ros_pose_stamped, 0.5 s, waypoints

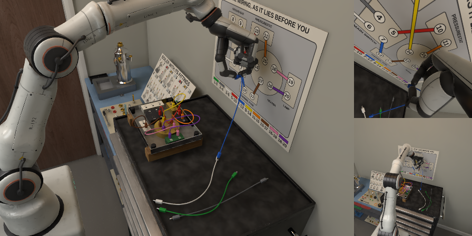R 747 -10 295, -8 -39 -92, 97 -22 1, 0, tips 25 54 154, 26 80 156, 9 64 89, -15 61 80, -32 59 73. Base. Camera 238 -651 740, 34 72 -60, 91 -42 0
pose: {position: {x: 0.7475, y: -0.0100, z: 0.2951}, orientation: {x: 0.767, y: 0.608, z: -0.156, w: 0.133}}
gripper: {position: 0.0000}
thumb: {thumb_x: 0.0251, thumb_y: 0.0536, thumb_z: 0.1542}
index: {index_x: 0.0259, index_y: 0.0796, index_z: 0.1564}
middle: {middle_x: 0.0092, middle_y: 0.0642, middle_z: 0.0893}
ring: {ring_x: -0.0148, ring_y: 0.0609, ring_z: 0.0797}
little: {little_x: -0.0316, little_y: 0.0592, little_z: 0.0725}
base: {forward: 0.0000, left: 0.0000, turn_left: 0.000}

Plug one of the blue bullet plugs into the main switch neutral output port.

pose: {position: {x: 0.7639, y: 0.0996, z: 0.2904}, orientation: {x: 0.562, y: 0.749, z: -0.208, w: 0.282}}
gripper: {position: 0.0001}
thumb: {thumb_x: 0.0258, thumb_y: 0.0577, thumb_z: 0.1523}
index: {index_x: 0.0270, index_y: 0.0757, index_z: 0.1546}
middle: {middle_x: 0.0092, middle_y: 0.0642, middle_z: 0.0892}
ring: {ring_x: -0.0142, ring_y: 0.0607, ring_z: 0.0801}
little: {little_x: -0.0309, little_y: 0.0591, little_z: 0.0725}
